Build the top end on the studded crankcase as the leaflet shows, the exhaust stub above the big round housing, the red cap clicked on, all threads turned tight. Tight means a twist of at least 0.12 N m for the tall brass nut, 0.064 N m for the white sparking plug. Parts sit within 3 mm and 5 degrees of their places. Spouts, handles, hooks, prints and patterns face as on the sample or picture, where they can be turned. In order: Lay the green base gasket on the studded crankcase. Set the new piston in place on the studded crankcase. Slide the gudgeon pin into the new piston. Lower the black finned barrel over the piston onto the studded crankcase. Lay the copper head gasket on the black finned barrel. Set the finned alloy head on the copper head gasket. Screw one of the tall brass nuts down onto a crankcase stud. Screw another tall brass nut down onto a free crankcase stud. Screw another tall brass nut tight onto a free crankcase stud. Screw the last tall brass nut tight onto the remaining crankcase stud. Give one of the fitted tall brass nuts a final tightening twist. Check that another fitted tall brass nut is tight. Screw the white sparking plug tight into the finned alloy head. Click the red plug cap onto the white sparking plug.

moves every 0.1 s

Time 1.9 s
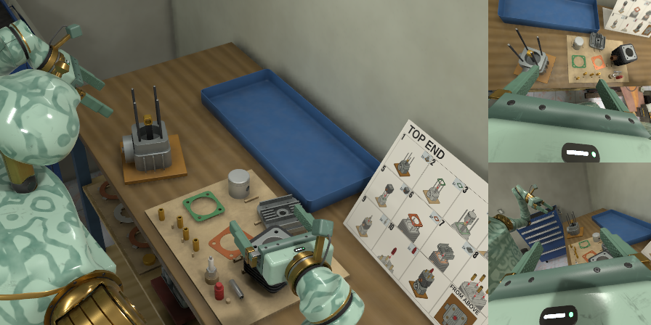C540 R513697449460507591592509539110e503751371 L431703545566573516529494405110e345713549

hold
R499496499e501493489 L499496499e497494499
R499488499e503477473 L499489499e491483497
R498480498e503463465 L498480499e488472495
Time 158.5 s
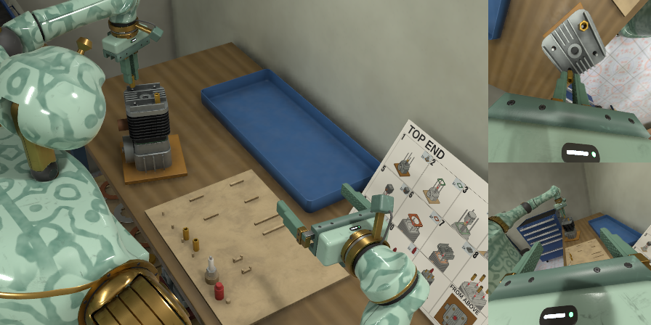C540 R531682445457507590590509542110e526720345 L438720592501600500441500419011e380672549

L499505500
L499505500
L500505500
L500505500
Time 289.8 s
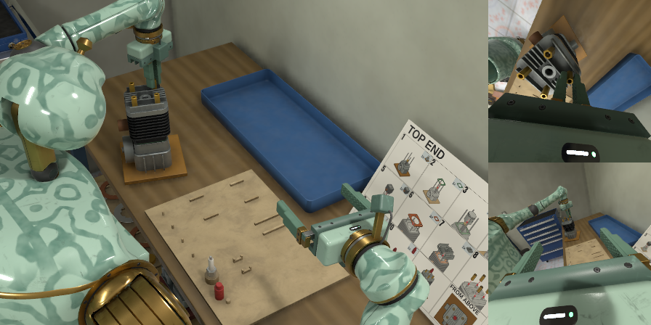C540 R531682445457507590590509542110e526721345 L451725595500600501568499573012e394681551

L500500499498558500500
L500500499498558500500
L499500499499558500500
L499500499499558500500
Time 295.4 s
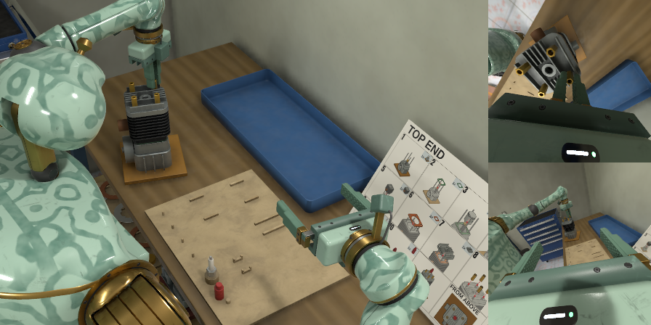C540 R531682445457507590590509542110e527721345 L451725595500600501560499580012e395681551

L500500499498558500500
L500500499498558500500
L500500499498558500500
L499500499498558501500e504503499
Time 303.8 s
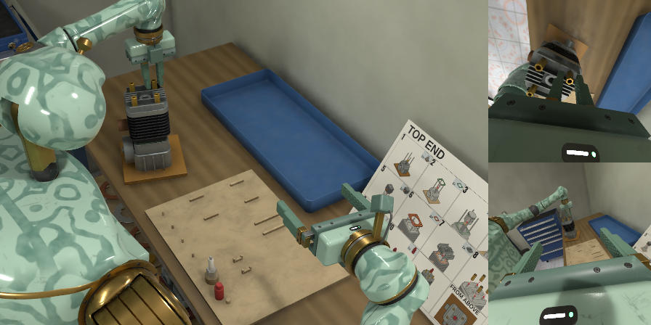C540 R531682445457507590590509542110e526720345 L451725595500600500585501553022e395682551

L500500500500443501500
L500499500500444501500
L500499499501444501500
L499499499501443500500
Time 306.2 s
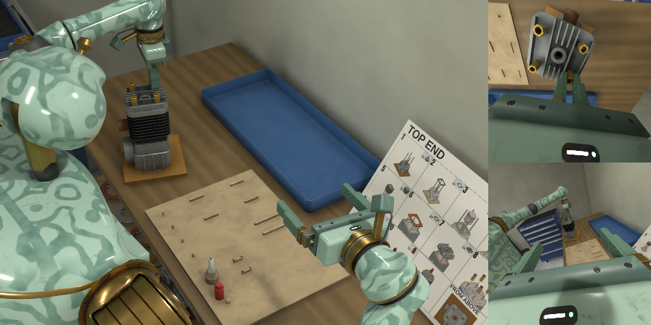C540 R531682445457507590590509542110e526720344 L451726595499600500460500592011e394678551

hold
hold
hold
L500499499500506500500
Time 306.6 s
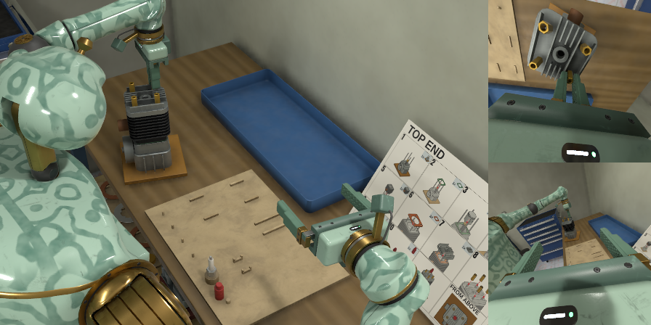C540 R531682445457507590590509542110e526720345 L451726595499600500459500591011e394678551

L500499499500512500500
L500499499500515499500
L500499499500515499500
L500499499500512499500
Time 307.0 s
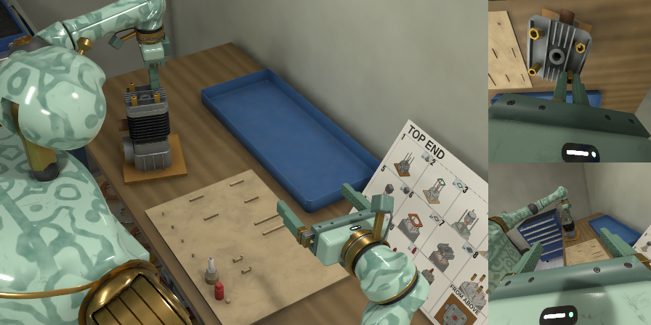C540 R531682445457507590590509542110e526720345 L451726595500600500477499597011e394679551

L500499499500509499500
L500499499500507499500
L500499499500506499500
L500499499500506499500
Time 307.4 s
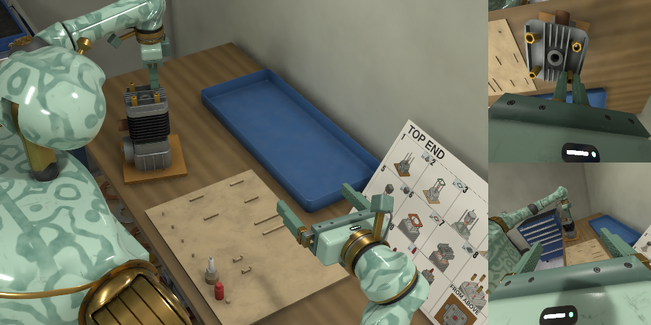C540 R531682445457507590590509542110e526720345 L451726595500600501486499599011e394679551

L500499499500506499500
L500499499500506499500
L500499500500506499500
L500499500500506499500
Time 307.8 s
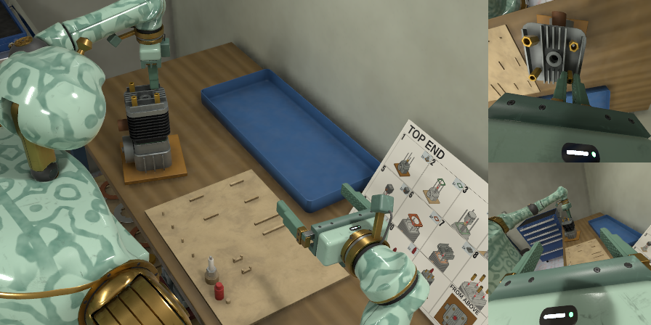C540 R531682445457507590590509542110e526720345 L451726595500600501493499600011e394679551

L500499500500506499500
L500499500500506499500
L500499499500506499500
L500499500499506499500
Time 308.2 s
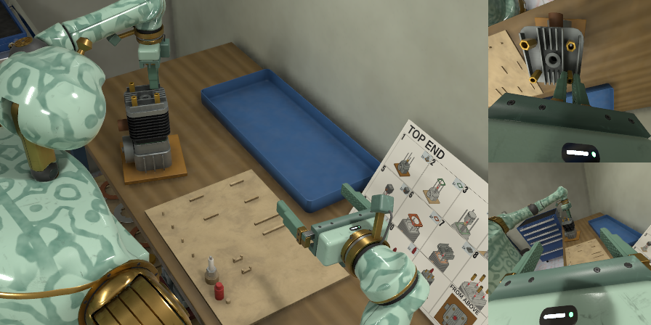C540 R531682445457507590590509542110e526720345 L451726595500600501499499600011e394680551

L500499500499506499500
L500499500500506499500
L500499500500506499500
L500499500500506499500
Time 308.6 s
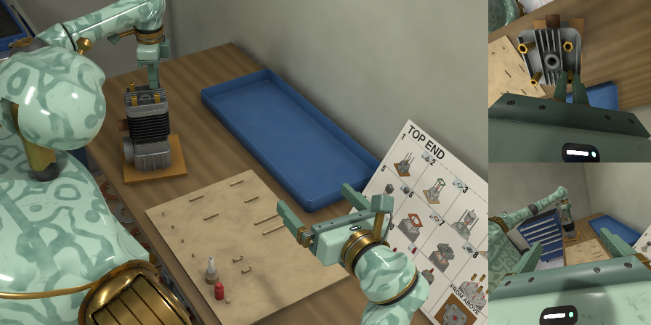C540 R531682445457507590590509542110e526720345 L451726595500600501507499600011e394680551

L500499500500507499500
L500499500499511499500
L500499500499514500500
L500499500500512500500
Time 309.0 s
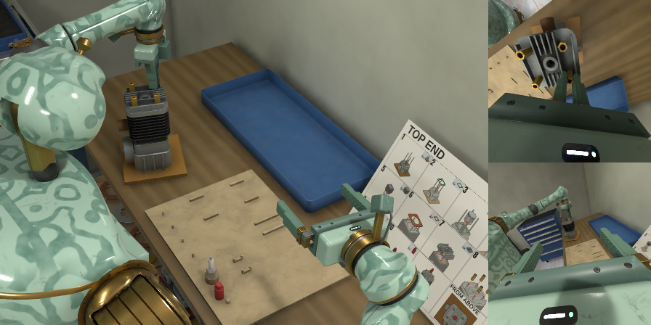C540 R531682445457507590590509542110e526720345 L451726595500600501522499598011e395680551

L500499500500508500500
L500499500500506500500
L500499500500506500500
L500499500500507500500
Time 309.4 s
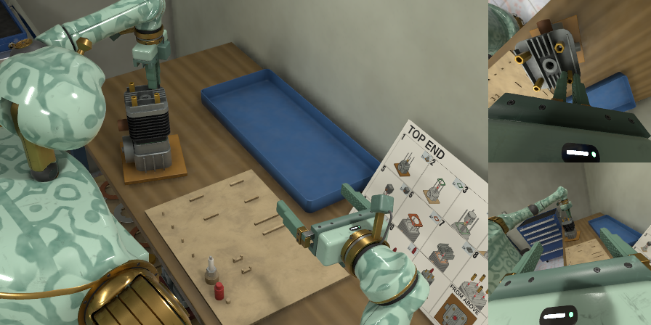C540 R531682445457507590590509542110e526720345 L451726595500600501529499596011e395681551

L500499500500507500500
L500499500499510500500
L500499500499514500500
L500499500500516500500
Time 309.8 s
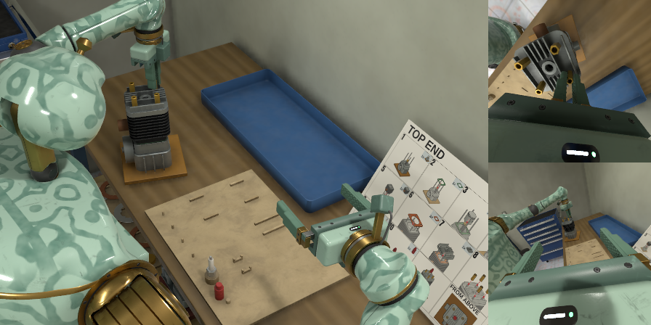C540 R531682445457507590590509542110e526720345 L451726595500600501543499590011e395681551

L500500500500517500500
L500500500499517500500
L500500500499517500500
L500500500499516500500
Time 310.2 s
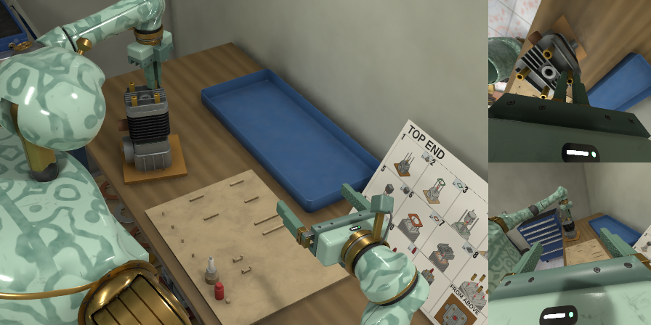C540 R531682445457507590590509542110e526720345 L451726595500600501560499580011e395682551

L500500500499515500500
L500500500500497500500
hold
hold
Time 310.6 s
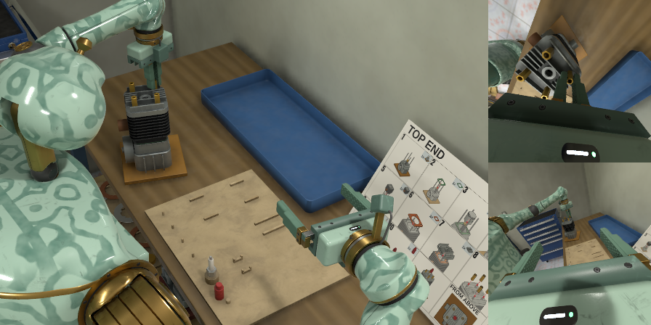C540 R531682445457507590590509542110e526720345 L451726595500600501563499578011e395682551

hold
hold
L500500500500499500513
hold
hold
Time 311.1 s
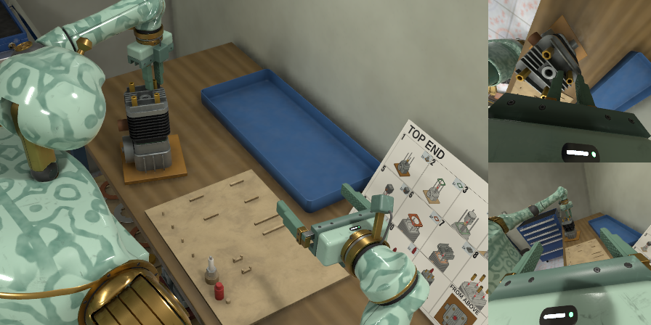C540 R531682445457507590590509542110e526720345 L451726595500600501562499579024e395682551

hold
hold
hold
L500486500500486500500
L500475497500471500500
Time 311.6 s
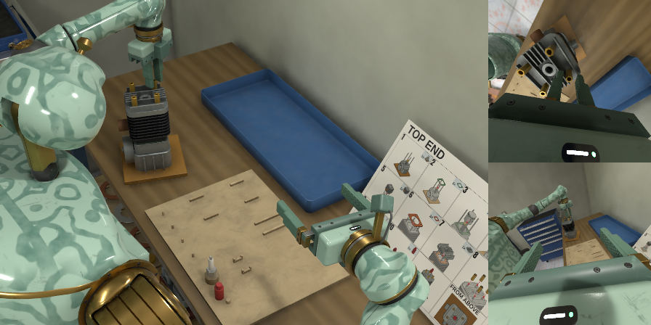C540 R531682445457507590590509542110e526721345 L451722595500600501550499587024e395681551

L503478486500463500500
L505490475500462500500
L506498468499460499500
L507503467499463499500
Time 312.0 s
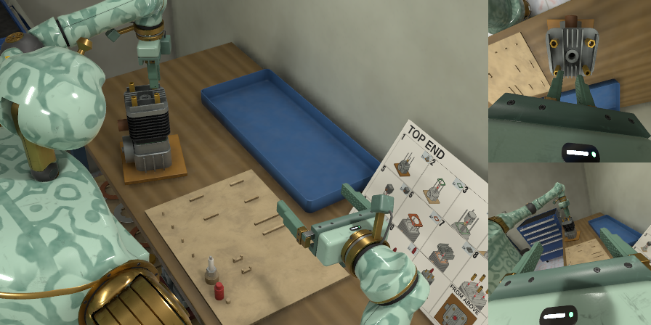C540 R531682445457507590590509542110e526720345 L453718586500600501503499600024e391677551

L505508477499475500500
L502513489499489500500
L501515496499497500500
L500514499500499500476
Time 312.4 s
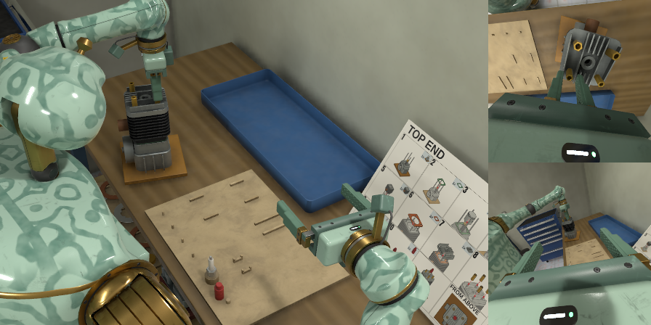C540 R531682445457507590590509542110e526721345 L454723580500600500479500598024e389678551

L500508500500500500500
hold
hold
hold
hold
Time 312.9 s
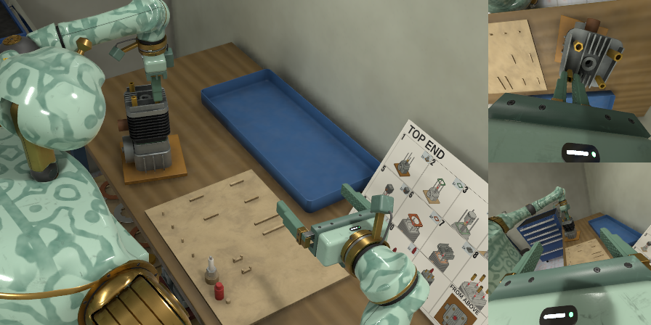C540 R531682445457507590590509542110e526720345 L454724580500600500479500598011e389678551

L499503499500510500500
L499503499500520500500
L499503499500524500500
L499503499500524500500
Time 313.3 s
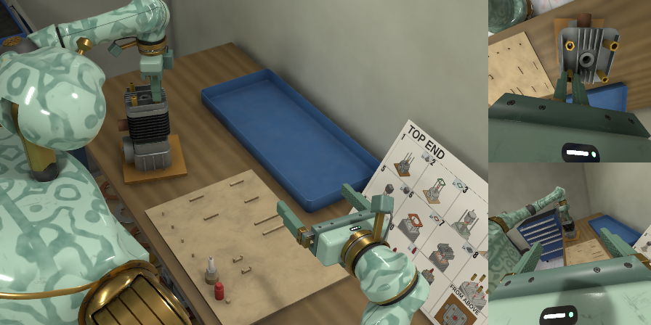C540 R531682445457507590590509542110e526720345 L454724580500600500506500600011e389679551

L499503499500524500500
L499503499500524500500
L499503499500524500500
L499503499500524500500
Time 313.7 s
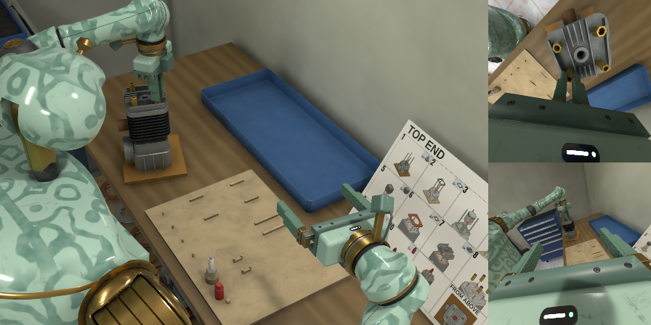C540 R531682445457507590590509542110e526720345 L454724579500600500539500592011e389680551

L499503500500525500500
L499503500500525500500
L499503500500524500500
L499503500500524500500
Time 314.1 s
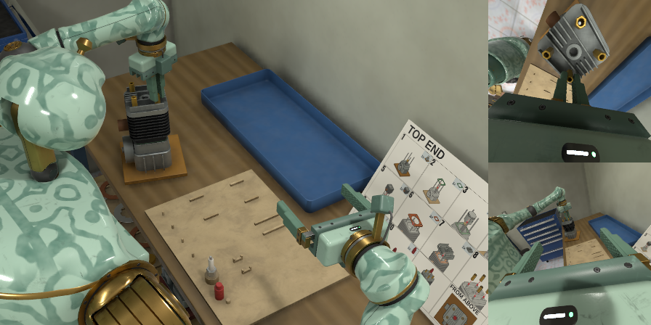C540 R531682445457507590590509542110e526720345 L454724579501600500565499576011e389682550

L499503500500525500500
L499503500500525500500
L499503500500525500500
L499503500500525500500
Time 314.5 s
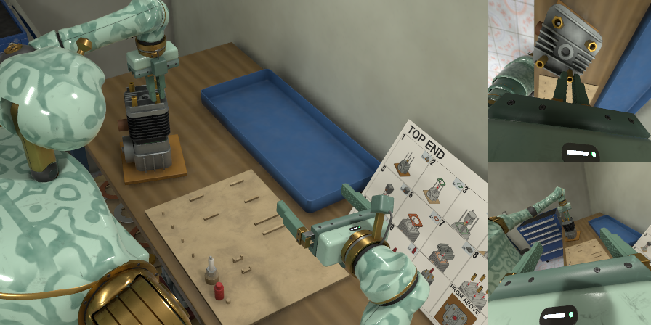C540 R531682445457507590590509542110e526720345 L454724579501600500589499545011e389683550

L499503500500525500500
L499503500500524500500
L499503500500518500500
L499503501500513500500
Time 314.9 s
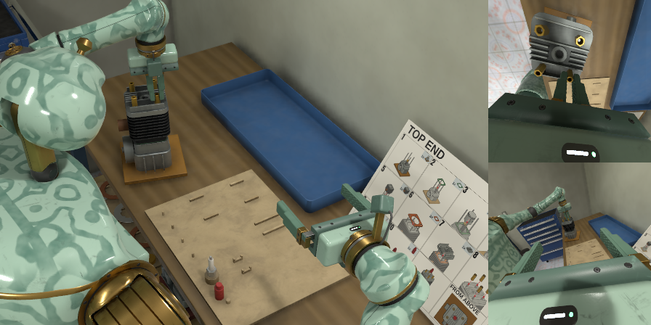C540 R531682445457507590590509542110e526720345 L454724579501600500598499519011e389684550

L499503501500510500500
L499503501500509500500
L499503501500509500500
L499503501500509500500
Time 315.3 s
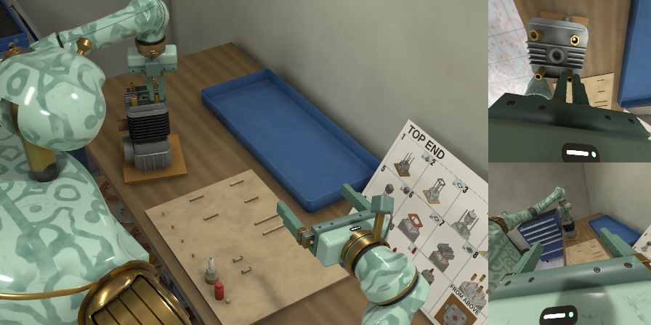C540 R531682445457507590590509542110e526720345 L454724579501600500600499507011e389685550

L499503501500509500500
L499503501500510500500
L499503501500510500500
L499503501500509500500
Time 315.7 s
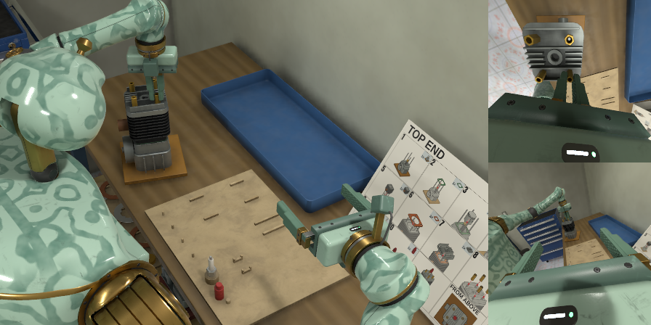C540 R531682445457507590590509542110e526720345 L454724579501600500600499497011e389685550

L499503501500509500500
L499503501500509500500
L499503501500509500500
L500503501500510500500
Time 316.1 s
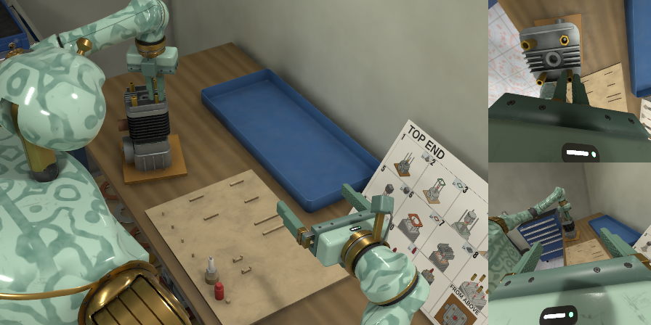C540 R531682445457507590590509542110e526720345 L454724579501600500599499484011e390686550

L500503501500510500500
L499503501500509500500
L499503501500509500500
L499503501500509500500
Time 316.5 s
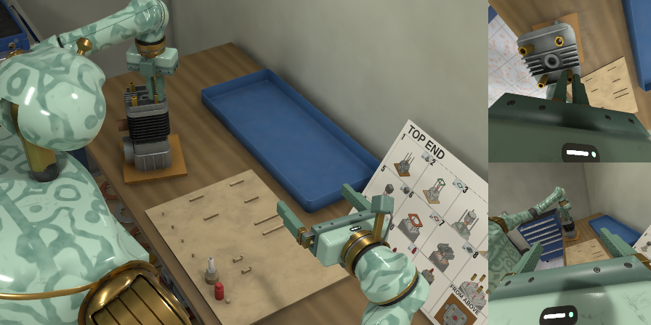C540 R531682445457507590590509542110e526720345 L454724579501600500597499474011e390686550

L500503501500510500500
L500503501500510500500
L500503501500510500500
L500503501500510500500
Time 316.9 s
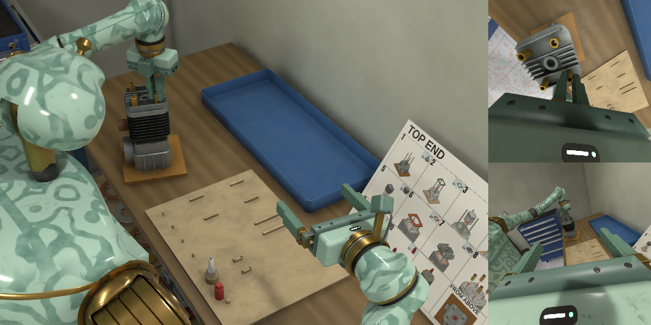C540 R531682445457507590590508542110e526720345 L454724579501600500592499462011e390687550

L500503501500509500500
L500503501500509500500
hold
hold
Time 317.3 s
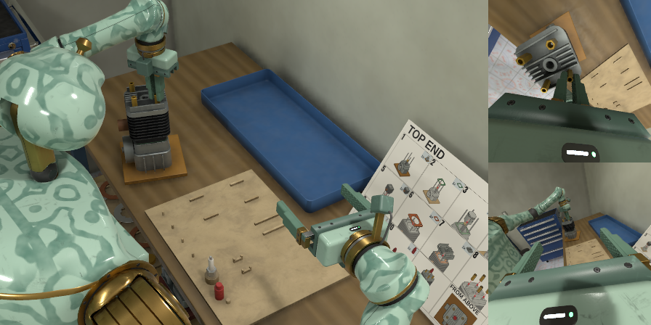C540 R531682445457507590590508542110e526720345 L454724579501600500589499454011e390687550

hold
L500500501500500500500
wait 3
L500500500
hold
hold
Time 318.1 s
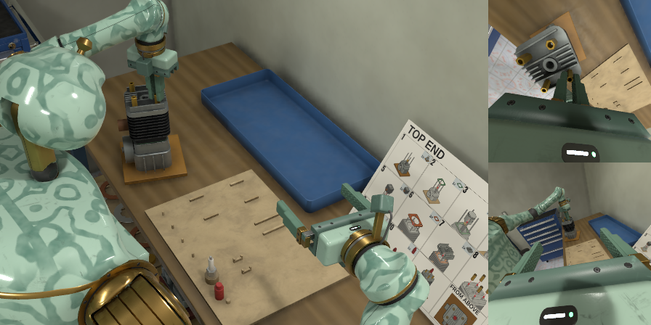C540 R531682445457507590590509542110e526720345 L454724579501600500589499454011e390687550

hold
L500500500500500500511
hold
hold
hold
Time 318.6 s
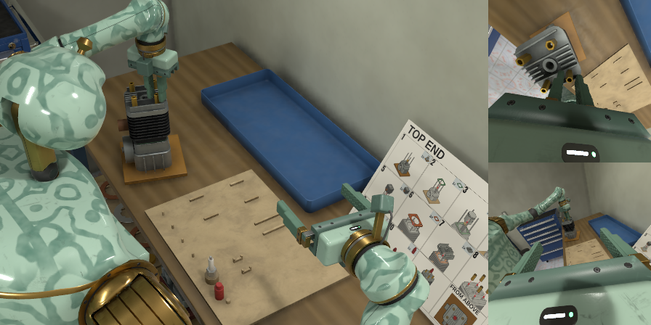C540 R531682445457507590590509542110e526720345 L454724579501600500589500454022e390687550

L500500500500496500500
L500501500500476500500
L500502501500456500500
L499501501500446500500
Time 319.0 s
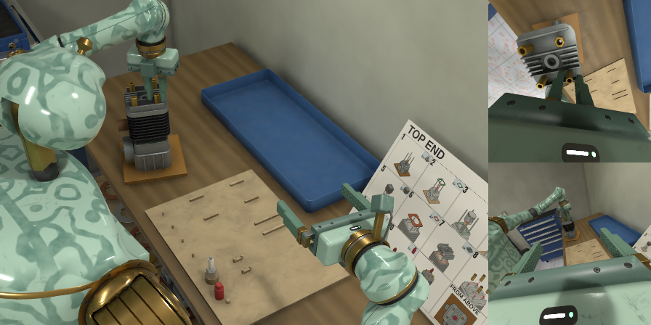C540 R531682445457507590590509542110e526720345 L454725580500600500599500486022e390686550

L500500500500444500500
L500500499500443500500
L500500499500443500500
L499499500500443500500
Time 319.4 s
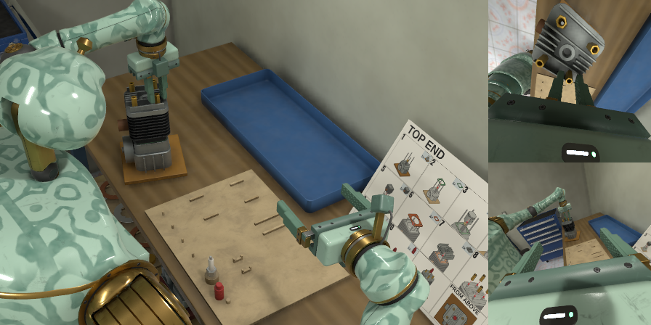C540 R531682445457507590590509542110e526720345 L454725580500600500577500564022e389682550

L499499500500443499500
L500499500500443499500
L500500500500449500478
L500499500500469500500
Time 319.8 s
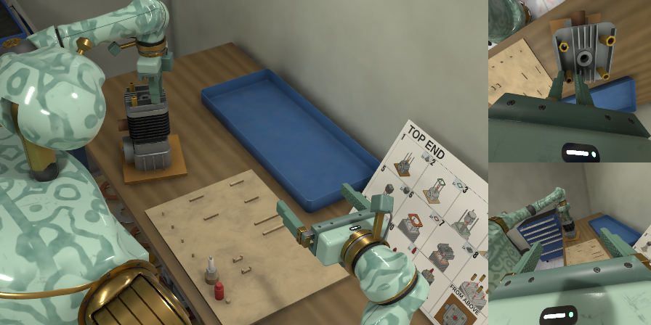C540 R531682445457507590590509542110e526720345 L454725580501600500506500600016e388680551

hold
L500499500500498500500
L500499500500502500500
L500499500500510500500
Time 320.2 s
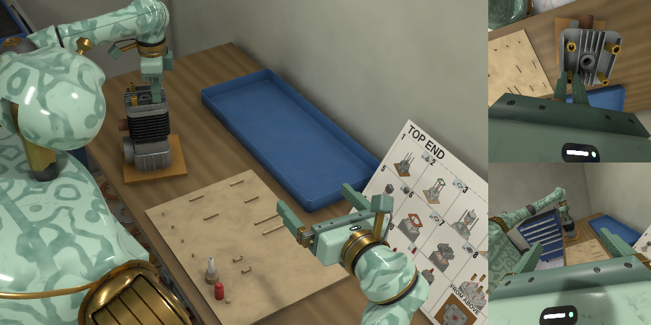C540 R531682445457507590590509542110e526720345 L454725580500600500497500600011e388679551

L500499500500519500500
L500499500500525500500
L500499500500525500500
L500500500500492500500
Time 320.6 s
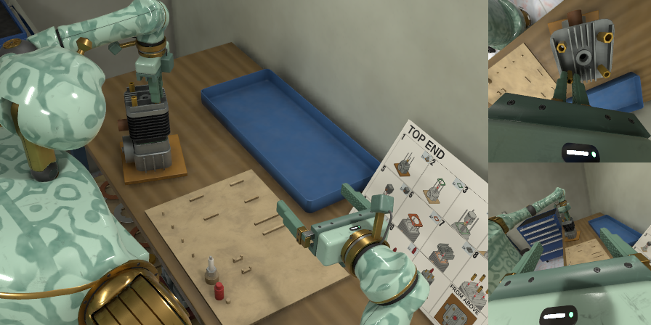C540 R531682445457507590590509542110e526720345 L454725580501600500526500597011e388680550

hold
hold
hold
hold
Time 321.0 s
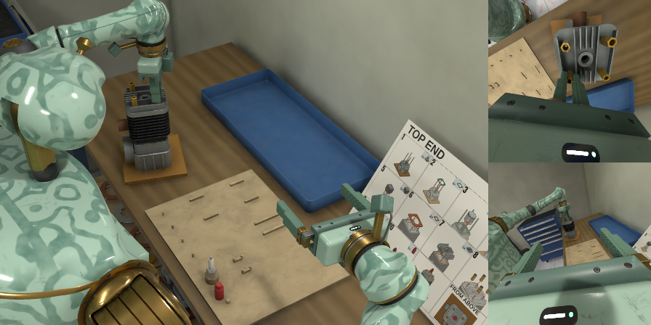C540 R531682445457507590590509542110e526720345 L454725580500600500512500599011e388680551

L500500500500500500513
hold
hold
hold
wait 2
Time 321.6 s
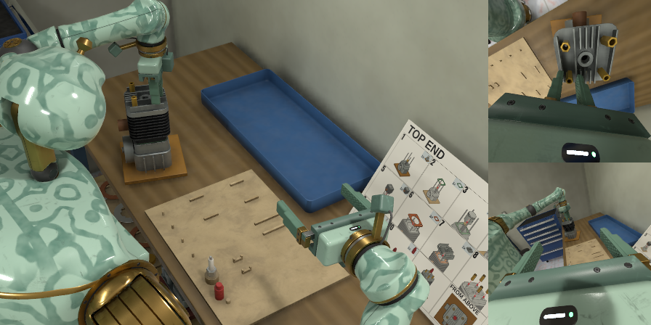C540 R531682445457507590590509542110e526720345 L454726580500600500512500599024e389680551

L499486500500498500500
L497474502500496500500
L485478510500495500500
L472491519500494500500
